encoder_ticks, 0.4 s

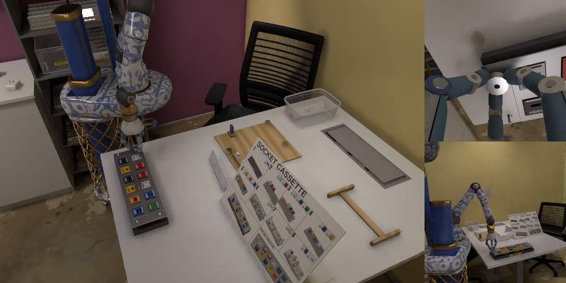R joints 47 36 -34 136 59 23 -22, 124 -306 68, 0 -1 -100, -35 -94 1, 20, tips 0 -16 145, 16 11 146, -16 10 146. Torso joints 524. Base. Camera 514 -1331 962, -5 77 -64, 100 5 -2
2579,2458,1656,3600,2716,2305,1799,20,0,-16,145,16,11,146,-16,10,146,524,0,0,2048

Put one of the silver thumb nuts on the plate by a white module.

2475,2511,1545,3598,2827,2379,2330,5,0,-8,142,4,3,139,-3,3,140,524,0,0,2048
